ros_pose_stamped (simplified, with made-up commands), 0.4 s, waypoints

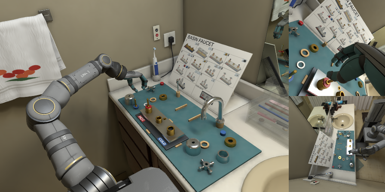R 452 -337 147, -7 -18 -98, -11 -98 19, 22, tips 13 22 104, 20 56 105, 6 57 105. Base. Camera -302 -14 630, 77 -35 -54, -47 -87 -11
pose: {position: {x: 0.4524, y: -0.3367, z: 0.1469}, orientation: {x: 0.993, y: -0.056, z: -0.030, w: 0.094}}
gripper: {position: 0.0215}
thumb: {thumb_x: 0.0127, thumb_y: 0.0224, thumb_z: 0.1041}
index: {index_x: 0.0201, index_y: 0.0565, index_z: 0.1050}
middle: {middle_x: 0.0056, middle_y: 0.0566, middle_z: 0.1049}
base: {forward: 0.0000, left: 0.0000, turn_left: 0.000}

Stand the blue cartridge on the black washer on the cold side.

pose: {position: {x: 0.5023, y: -0.3256, z: 0.0767}, orientation: {x: 0.999, y: -0.043, z: 0.001, w: 0.002}}
gripper: {position: 0.0214}
thumb: {thumb_x: 0.0128, thumb_y: 0.0223, thumb_z: 0.1041}
index: {index_x: 0.0201, index_y: 0.0566, index_z: 0.1050}
middle: {middle_x: 0.0055, middle_y: 0.0567, middle_z: 0.1048}
base: {forward: 0.0000, left: -0.0003, turn_left: 0.000}
